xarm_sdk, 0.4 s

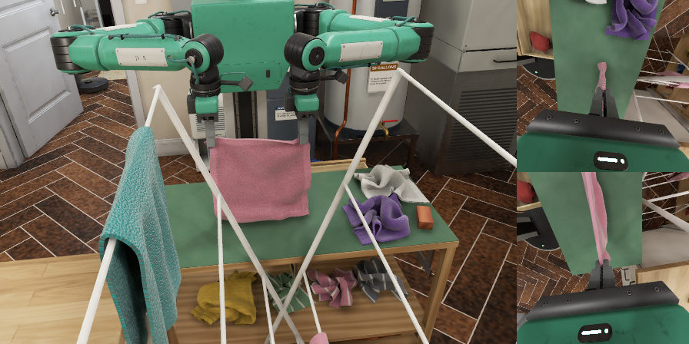R 611 -121 1080, 1 -1 -100, 100 -2 1, 3. L 617 100 1071, 0 0 -100, 100 -2 0, 4. Base. Camera 1498 -81 1531, -85 7 -53, 10 99 -4
right.set_servo_cartesian([611.0, -121.3, 1079.7, 179.7, 0.8, 89.0])
right.set_gripper_position(21)
left.set_servo_cartesian([617.0, 99.7, 1070.5, -179.9, 0.1, 88.9])
left.set_gripper_position(31)
base.move(0.0, 0.0, 0.0)

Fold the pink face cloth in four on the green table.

right.set_servo_cartesian([576.5, -120.8, 1039.3, 179.7, 0.8, 88.8])
right.set_gripper_position(1)
left.set_servo_cartesian([583.5, 100.3, 1032.4, -179.9, 0.2, 88.9])
left.set_gripper_position(0)
